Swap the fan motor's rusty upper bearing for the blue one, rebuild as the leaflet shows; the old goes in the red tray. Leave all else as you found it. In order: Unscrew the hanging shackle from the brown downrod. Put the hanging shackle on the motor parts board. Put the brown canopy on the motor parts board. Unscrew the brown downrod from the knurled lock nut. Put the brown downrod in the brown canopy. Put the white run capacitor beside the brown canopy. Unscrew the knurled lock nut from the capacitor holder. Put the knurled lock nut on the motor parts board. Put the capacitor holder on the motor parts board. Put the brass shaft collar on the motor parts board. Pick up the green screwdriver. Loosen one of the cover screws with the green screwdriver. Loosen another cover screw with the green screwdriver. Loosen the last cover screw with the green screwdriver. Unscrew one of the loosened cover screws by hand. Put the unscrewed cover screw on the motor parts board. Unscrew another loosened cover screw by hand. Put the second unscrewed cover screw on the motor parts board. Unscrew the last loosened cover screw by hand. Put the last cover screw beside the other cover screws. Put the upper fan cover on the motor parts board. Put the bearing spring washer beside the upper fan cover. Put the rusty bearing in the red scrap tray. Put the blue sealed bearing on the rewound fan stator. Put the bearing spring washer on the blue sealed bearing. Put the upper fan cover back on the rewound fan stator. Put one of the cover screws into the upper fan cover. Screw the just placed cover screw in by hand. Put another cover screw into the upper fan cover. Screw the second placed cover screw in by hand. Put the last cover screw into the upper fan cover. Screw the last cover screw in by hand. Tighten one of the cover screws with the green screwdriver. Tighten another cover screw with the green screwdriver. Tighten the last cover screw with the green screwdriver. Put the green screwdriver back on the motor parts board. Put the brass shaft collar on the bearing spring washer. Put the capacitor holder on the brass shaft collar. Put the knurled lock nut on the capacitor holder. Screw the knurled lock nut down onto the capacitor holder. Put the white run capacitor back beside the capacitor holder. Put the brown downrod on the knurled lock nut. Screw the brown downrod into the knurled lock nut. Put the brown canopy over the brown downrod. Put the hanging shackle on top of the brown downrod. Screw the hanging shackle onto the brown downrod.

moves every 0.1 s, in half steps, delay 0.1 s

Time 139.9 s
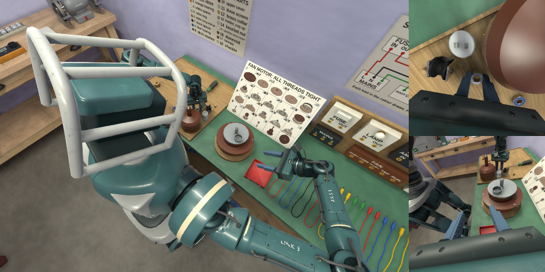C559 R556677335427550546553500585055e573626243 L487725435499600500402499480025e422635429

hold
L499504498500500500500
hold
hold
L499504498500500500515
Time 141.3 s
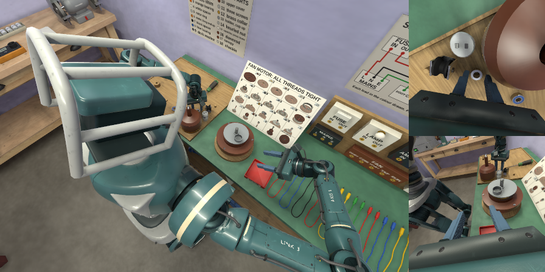C559 R556677335427550546553500585055e573626243 L488719435500600500402500480035e420631429

L511420487
L516406483
L517400480498500501500e500452500
L515398481
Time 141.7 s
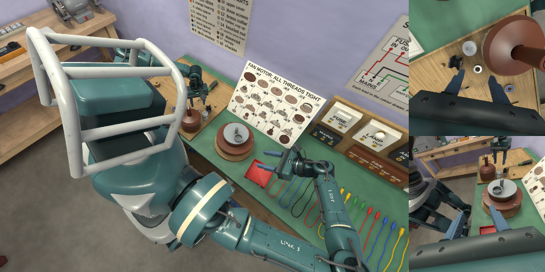C559 R556677335427550546553500585055e574625243 L490700432500600500402500480054e418622430

L518404479
L523414472
L534438457
L549466438
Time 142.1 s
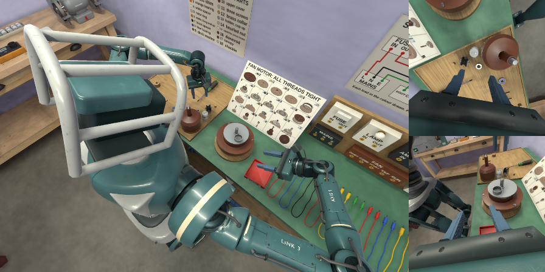C559 R556677335427550546553500585055e574625243 L495681426500600500402500480054e421615429

L560488425e570484490
L566498420
L567500417
L566500415
